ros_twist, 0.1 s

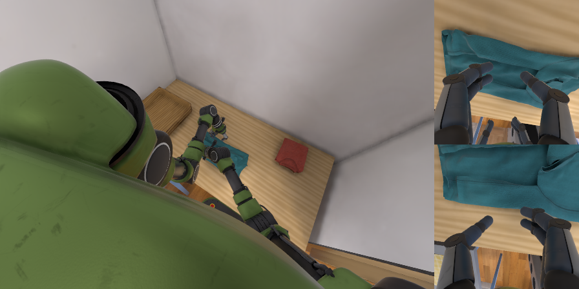R 350 276 103, 16 15 -98, 12 -98 -13, 46, tips 0 -32 145, 12 31 147, -12 31 147. L 500 298 101, -1 4 -100, 11 -99 -4, 46, tips 0 32 145, 12 -31 147, -12 -31 147. Base. Camera 87 37 960, 38 25 -89, 55 -84 0

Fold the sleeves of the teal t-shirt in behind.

right_twist: {linear: {x: 0.019, y: -0.063, z: 0.000}, angular: {x: -0.29, y: -0.99, z: 0.68}}
right_gripper: {position: 0.047}
right_thumb: {thumb_x: 0.000, thumb_y: 0.000, thumb_z: 0.000}
right_index: {index_x: 0.000, index_y: 0.000, index_z: 0.000}
right_middle: {middle_x: 0.000, middle_y: 0.000, middle_z: 0.000}
left_twist: {linear: {x: 0.003, y: 0.062, z: -0.005}, angular: {x: -0.01, y: -0.01, z: 0.61}}
left_gripper: {position: 0.047}
left_thumb: {thumb_x: 0.000, thumb_y: 0.000, thumb_z: 0.000}
left_index: {index_x: 0.000, index_y: 0.000, index_z: 0.000}
left_middle: {middle_x: 0.000, middle_y: 0.000, middle_z: 0.000}
cmd_vel: {linear: {x: 0.000, y: 0.000}, angular: {z: 0.00}}
